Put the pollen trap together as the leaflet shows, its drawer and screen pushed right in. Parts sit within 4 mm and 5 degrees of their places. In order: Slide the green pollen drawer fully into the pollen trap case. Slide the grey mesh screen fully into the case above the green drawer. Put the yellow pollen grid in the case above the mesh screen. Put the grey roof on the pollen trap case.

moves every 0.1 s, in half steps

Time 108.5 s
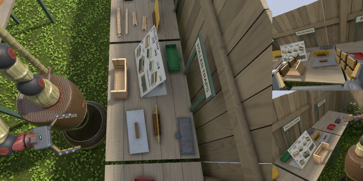C567 R427690281593529523518520404132e348595335

R497496503
B501503500
B503510500
B506520499
B509530499
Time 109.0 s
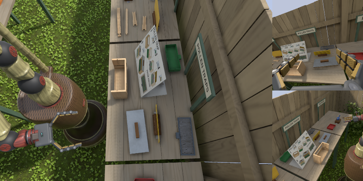C567 R428690284593529523518520404132e349595340

B512539499
B515547499
B518554499
B519559499
B520563498
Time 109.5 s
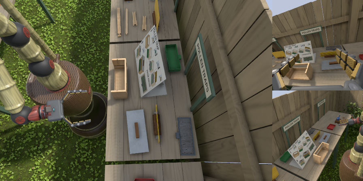C567 R437690314593529523517520404132e357595366

B521566498
B521567498
R498498501 B520565499
B519562499
B518558498
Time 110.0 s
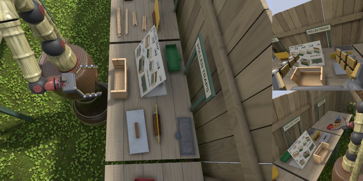C567 R447690348593529522517520403132e367595400

B517553498
B514545499
B512537499
B509528499
B506518500
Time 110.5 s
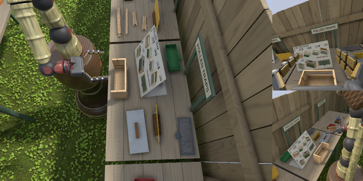C567 R452690367593529521516520403132e374595422

B502508500
hold
hold
hold
hold
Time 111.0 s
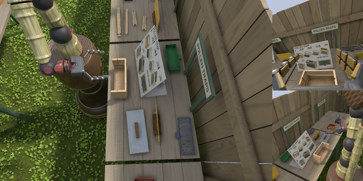C567 R453690368593529522516520403132e375595424

hold
hold
hold
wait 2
R500498503500500500460
R504500505500500500460
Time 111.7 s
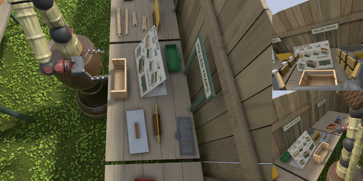C567 R453690368593529522516520403132e375595424

R513504510500500500460
R526510515
R543516523498502504460
R563520528496506508460
R581520534495510512460
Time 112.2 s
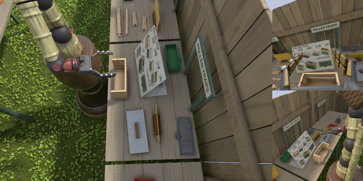C567 R461693371593531521515520403110e376595425

R592518537493514519460
R596512536494518524460
R598506535492524525460
R598498532494528524460
R598494532495528522460
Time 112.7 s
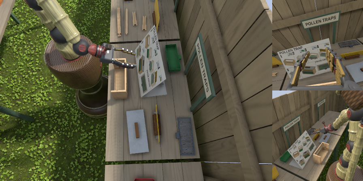C567 R490698381586551502493515401059e374594434

R599492534497530521467
R603490536498534520500
R603492541500536516500
R600496544502536514500
R595504548502536514500
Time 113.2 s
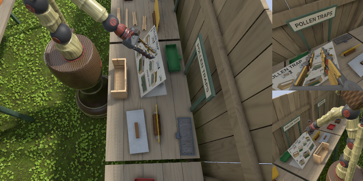C567 R517698392572565477461511408026e385593432

R594510549503538513500
R589520550506538510500
R584528550505538509500
R577538548506536508500
R573544549506536508500
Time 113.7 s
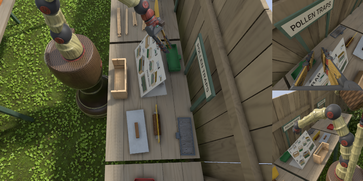C567 R541705405553574458431508428026e414601435

R567550545508538506500
R563556544508538506500
R560560541509536508500
R556562539511536507500
R552568534511536507500
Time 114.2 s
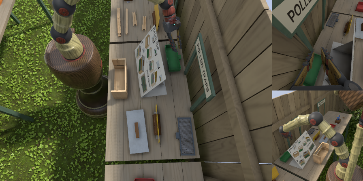C567 R559721417530582450410507457026e444618442

R547572531511536507500
R543578529511534507500
R540584526512534508500
R534590521511528507500
R527594514507520505500
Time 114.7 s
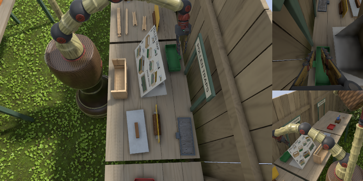C567 R571744426507588453401501488026e468645446

R514590504504512502500
R506580498503506500500
R501558492
R498544491
R498528491
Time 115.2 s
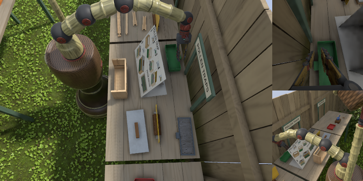C567 R574763426502589454400500494026e475660447

R496516495
R497504497
hold
hold
hold
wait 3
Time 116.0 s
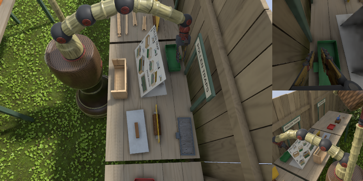C567 R574766425503589454400500494026e475661446

R495494497
R495492497
hold
hold
hold
R497500497
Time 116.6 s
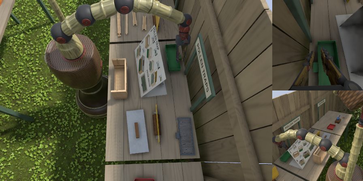C567 R573766425503589454400500494026e475660446

R497502497
R497510497
R497516497
R496524495
R496526495
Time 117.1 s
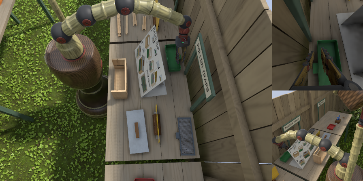C567 R574770425503589454400500494026e476663446

R496526495
R499520496
R497512497
R497506497
hold
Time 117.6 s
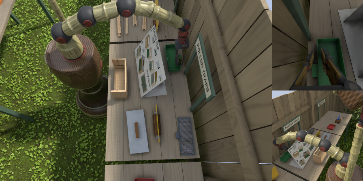C567 R574775424503589454400500494026e477666446

hold
R496496498502498499474
hold
R497496497500500500500
hold
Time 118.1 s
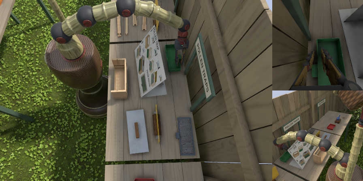C567 R573775424503589455400500493024e477665446

hold
R497496500
hold
hold
hold
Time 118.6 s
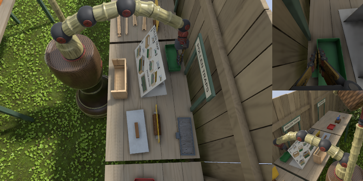C567 R573775424503589455400500493003e477666446

hold
R497486497
R496474498
R492456496
R488440495
R484420493
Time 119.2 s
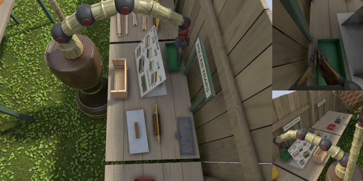C567 R573770424504589454400500493003e475660446

R482404494
R483392496
R486386496
R490382498
R494382500501500502500
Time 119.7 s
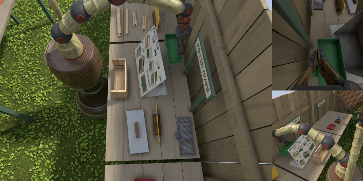C567 R569740423504589455400501493003e467643445

R494382502
R495382504501500502500
R495388507501490502500
R495400507500478500500
R494414508500468500500
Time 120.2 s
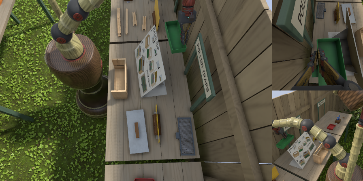C567 R568714424506589456401500488003e459632444

R491424511500464500500
R488432510500462500500
R482436513500460500500
R470444515501460502500
R457452518501462502500
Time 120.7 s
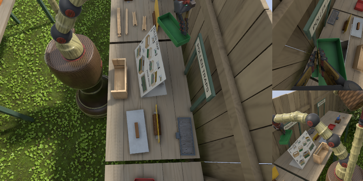C567 R566696428521589459411500454003e445618444

R447472518500464500500
R443492517500464500500
R446510514501468502500
R452512512501474502500
R461514507501484502500
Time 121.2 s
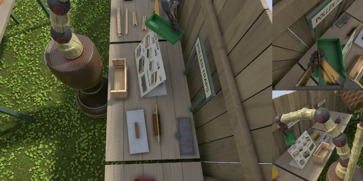C567 R551693433534589468432500427003e427605442

R471508503
R483502501501498502500
hold
hold
R496496498
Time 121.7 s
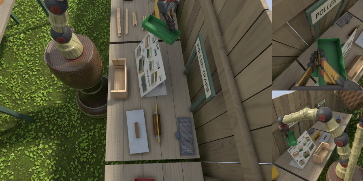C567 R548695434534589470434500425003e423604442

hold
hold
R497496497
B497496500
B493488500
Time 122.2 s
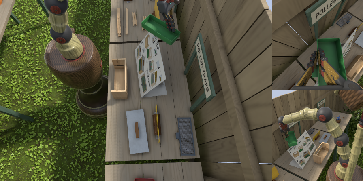C567 R548695434534589470434500425003e423604441

B487480500
B482472500
B478465499
B474458499
B471454499
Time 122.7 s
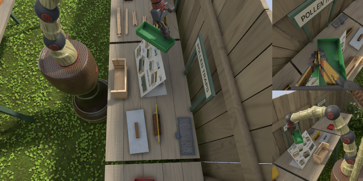C567 R539695420534589470434500425003e412603425

B468451500
B467449500
B467447499
B468448499
B469451499
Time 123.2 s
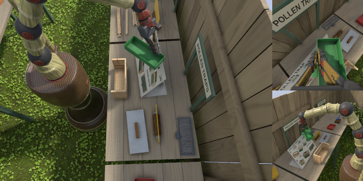C567 R522695393534589470434500425003e396604398

B471455499
B475460499
B479466500
B483474500
B488482500
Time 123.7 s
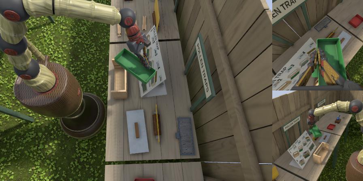C567 R508695369534589470434500425003e384604378

B494490500
hold
hold
hold
hold
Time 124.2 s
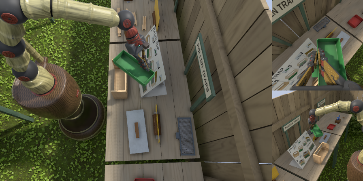C567 R507695368534589470434500425003e382604376

hold
hold
hold
hold
R492500499
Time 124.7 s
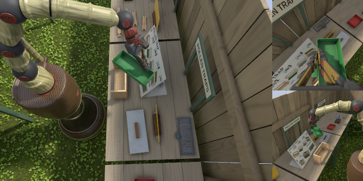C567 R506695367534589470434500425003e382604376

R483504501
R470512505499496498500
R457522511499492498500
R440534516497480497500
R427544522496466493500
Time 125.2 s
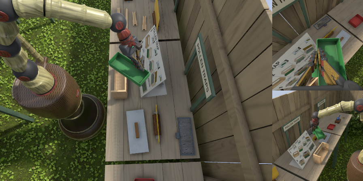C567 R498701370538588471439500420003e374601376

R423546523494454490500
R424542525494446487500
R427542525496444485500
R426542524497444484500
R426542524498444486500
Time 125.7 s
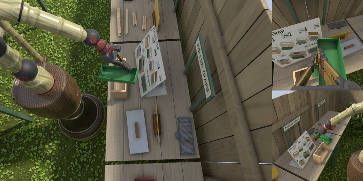C567 R480712376558581487478500402003e353596373

R424538522500444487500
R427536519501446489500
R432538521502450490500e502486487
R428544524503448495500
R422540522503444497500
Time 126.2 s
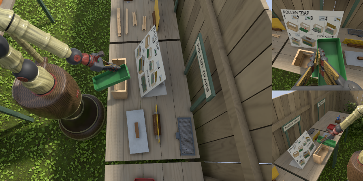C567 R459724383565573522532500405003e347593369

R417540520501442502500
R416546519497442505500
R420550517494442508500
R425550516491442511500
R428554514486442512500
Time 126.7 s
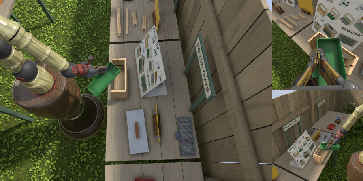C567 R437736389543576549576500434002e355594365

R432558513485442510500
R442564512484442509500
R452570514482442507500
R460578515483446504500
R470584517484450503500
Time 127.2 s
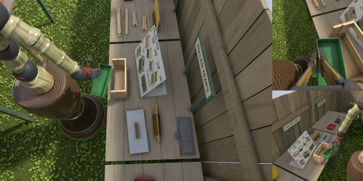C567 R423755394509586551598500482002e374600364

R483580517487462500500
R494570515492476499500
R499550511496488498500
R501530507
R501512502
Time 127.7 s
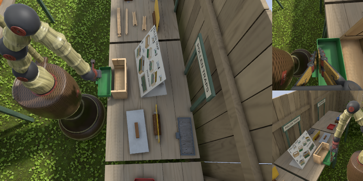C567 R421771398498589546600501503002e391610367

R502502499
hold
R499498498
hold
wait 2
R502496499
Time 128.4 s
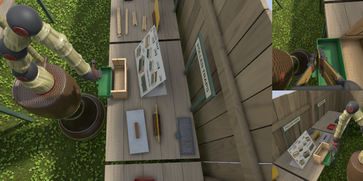C567 R422773398499589546600500502003e392611367

R507498499
R514498501500500497500
R520498502
R524498501
R531498500
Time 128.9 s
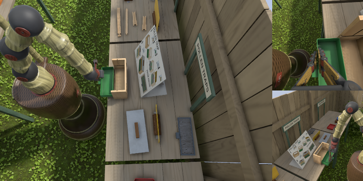C567 R426773399500589546600499502003e394612368

R544496499
R554496499
R560498499
R562496500
R557496499
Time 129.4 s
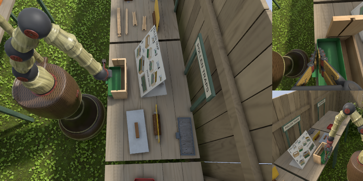C567 R439773399499589546600500502003e400616368

R547496500
R533498498
R520500499
R509498498
hold
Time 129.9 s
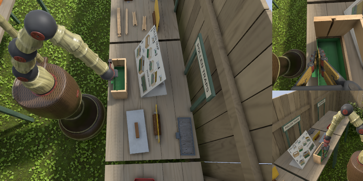C567 R449774400499589546600499502002e403618368

hold
R499498498500500500510
hold
hold
hold
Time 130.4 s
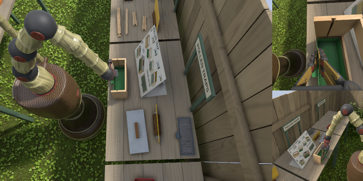C567 R449774400500589546600499503004e403618368

hold
hold
hold
hold
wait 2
R497490497
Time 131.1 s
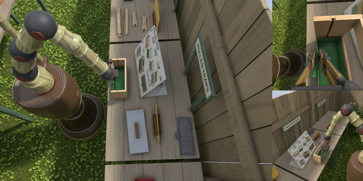C567 R449774400500589546600499502016e403618368

R499480496
R499466493
R498454488
R499440483
R503428476502502499540
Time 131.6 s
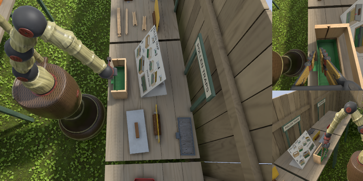C567 R449765397500589546600499502016e396612367

R515418461502506496540
R526416447502510493540
R538422434504518492540
R551428428507524489540
R562442424508528488540
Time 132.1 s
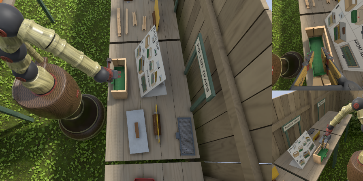C567 R458744383512587548599492489028e382604361

R570454422509530489536
R576470420509532492500
R582480420508534494500
R583492422508534494500
R583500422509536495500
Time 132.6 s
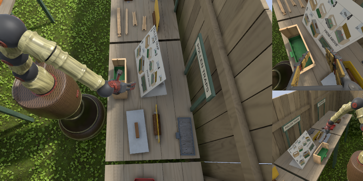C567 R481737360534581548590488457064e385607352

R582508423509536498500
R582514423507536499500
R583520425508538501500
R580524424507538502500
R579526426507540502500
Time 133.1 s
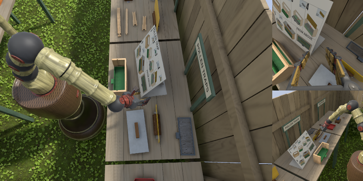C567 R503742339547578541571494430064e397617342

R577530424505540503500
R576532425504540505500
R576532425502540506500
R571534426501540507500
R569534426501540507500
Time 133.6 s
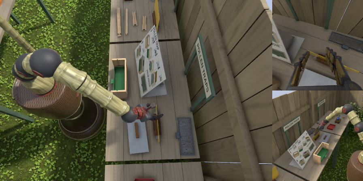C567 R522750320554580528545501411064e409630335

R567534428499540508500
R566534429498540507500
R566536429495540507500
R564538427494538508500
R563536429494532505500
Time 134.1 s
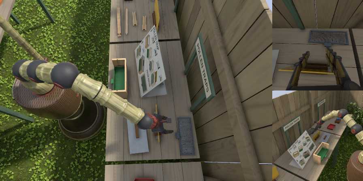C567 R540760300553584508511503401064e420647330

R559538434495524504500
R551538446496514501500
R542538459
R530534480496504498500
R520528496
